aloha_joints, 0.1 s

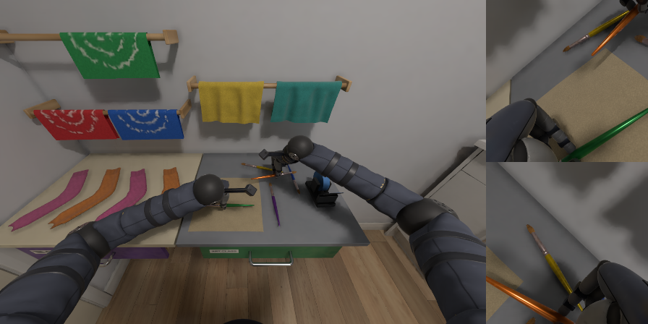R joints 68 35 -66 94 -134 75 -135, 630 -136 856, 0 0 -100, 99 15 0, 2, tips 16 33 125, 16 55 126, 6 45 63, -10 44 56, -22 42 51. L joints 54 28 -63 118 27 -100 69, 500 67 826, 0 0 -100, -100 -2 0, 1, tips 15 -34 124, 16 -56 126, 6 -46 63, -10 -43 56, -22 -42 51. Torso joints 593. Base. Head 0 39. Camera 136 0 1316, 78 0 -63, 0 -100 0
[0.936, 0.489, -1.108, 2.064, 0.477, -1.740, 1.204, 0.01, 0.015, -0.034, 0.124, 0.016, -0.056, 0.126, 0.006, -0.046, 0.063, -0.010, -0.043, 0.056, -0.022, -0.042, 0.051, 1.179, 0.613, -1.147, 1.648, -2.338, 1.313, -2.349, 0.02, 0.016, 0.033, 0.125, 0.016, 0.055, 0.126, 0.006, 0.045, 0.063, -0.010, 0.044, 0.056, -0.022, 0.042, 0.051, 0.593, 0.000, 0.000, 0.000, -0.001, 0.681]

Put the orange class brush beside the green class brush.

[0.924, 0.490, -1.115, 2.064, 0.465, -1.731, 1.208, 0.00, 0.016, -0.046, 0.120, 0.018, -0.043, 0.122, 0.006, -0.045, 0.063, -0.010, -0.042, 0.056, -0.022, -0.042, 0.050, 1.179, 0.613, -1.147, 1.648, -2.338, 1.313, -2.349, 0.00, 0.017, 0.046, 0.121, 0.018, 0.042, 0.121, 0.006, 0.045, 0.063, -0.010, 0.044, 0.056, -0.022, 0.042, 0.051, 0.593, 0.000, 0.000, 0.000, -0.002, 0.681]
